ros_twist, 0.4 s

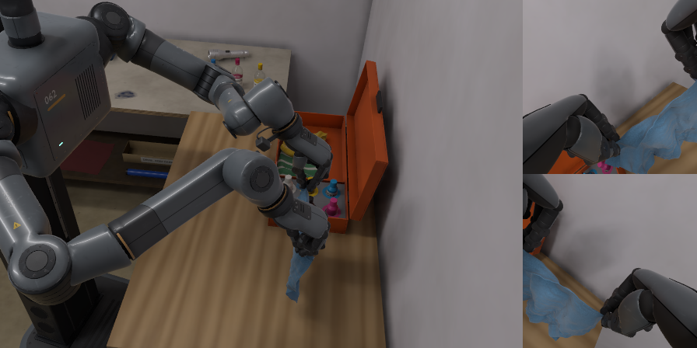R 670 -114 274, 0 1 -100, 97 23 0, 0, tips 15 40 124, 24 52 125, 6 46 124, -14 43 56. L 639 62 272, -1 0 -100, -99 -16 1, 0, tips 16 -36 125, 24 -51 125, 6 -49 125, -14 -43 57. Base. Camera 749 -743 1027, -19 71 -67, 95 30 4

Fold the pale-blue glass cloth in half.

right_twist: {linear: {x: 0.088, y: 0.019, z: -0.006}, angular: {x: 0.00, y: 0.00, z: 0.00}}
right_gripper: {position: 0.000}
right_thumb: {thumb_x: 0.000, thumb_y: 0.000, thumb_z: 0.000}
right_index: {index_x: 0.000, index_y: 0.000, index_z: 0.000}
right_middle: {middle_x: 0.000, middle_y: 0.000, middle_z: 0.000}
right_ring: {ring_x: 0.000, ring_y: 0.000, ring_z: 0.000}
left_twist: {linear: {x: 0.083, y: 0.030, z: -0.005}, angular: {x: 0.00, y: 0.00, z: 0.00}}
left_gripper: {position: 0.000}
left_thumb: {thumb_x: 0.000, thumb_y: 0.000, thumb_z: 0.000}
left_index: {index_x: 0.000, index_y: 0.000, index_z: 0.000}
left_middle: {middle_x: 0.000, middle_y: 0.000, middle_z: 0.000}
left_ring: {ring_x: 0.000, ring_y: 0.000, ring_z: 0.000}
cmd_vel: {linear: {x: 0.000, y: 0.000}, angular: {z: 0.000}}
